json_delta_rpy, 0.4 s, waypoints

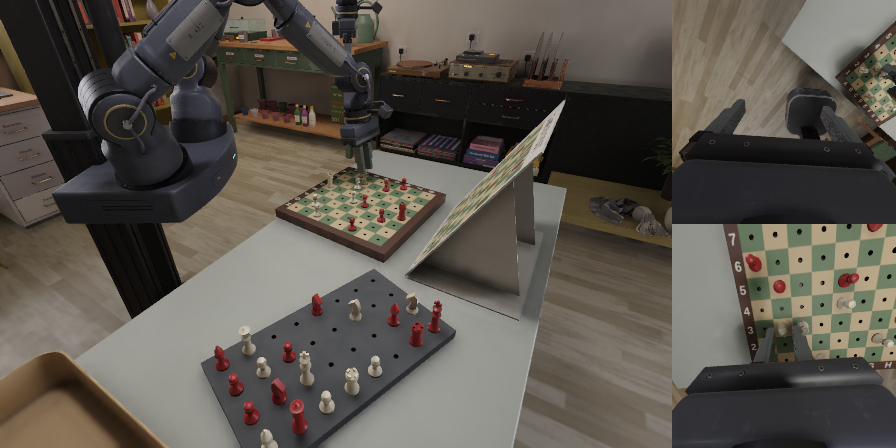R 546 2 78, 14 -11 -98, -59 -80 0, 24. L 504 310 289, 0 0 -100, 0 -100 0, 110. Base. Camera 492 -877 468, -3 84 -55, 100 2 -2

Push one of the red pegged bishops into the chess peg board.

{"right": {"position": {"x": 3.8, "y": -77.0, "z": 31.4}, "rotation": {"roll": 0.1, "pitch": 0.1, "yaw": -0.1}}, "left": {"position": {"x": -0.1, "y": -0.7, "z": 0.1}, "rotation": {"roll": 0.1, "pitch": -0.1, "yaw": 0.0}}, "base": {"forward": 0.1, "left": 0.0, "turn_left": 0.0}}
